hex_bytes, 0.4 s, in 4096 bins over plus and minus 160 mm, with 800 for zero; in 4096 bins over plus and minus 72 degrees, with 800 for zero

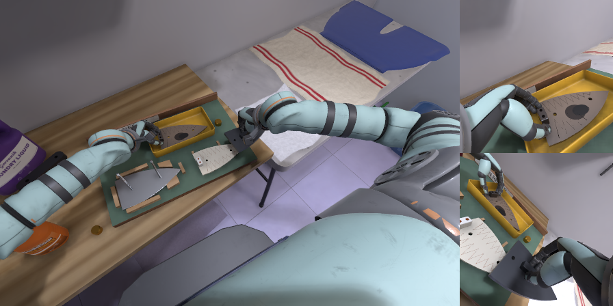R 62 524 386, 0 100 0, -47 0 88, 8, tips 12 27 105, 18 47 105, 3 49 105. L -208 577 399, 48 85 23, 42 1 -91, 31, tips 12 -17 104, 18 -61 106, 3 -61 105. Base. Camera 621, 3 86 51, 100 -3 0

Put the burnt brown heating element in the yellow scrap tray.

800800800800800800FFF80080080080080080080080080087B7F57308008008009C1800800800800800800800800800800800800
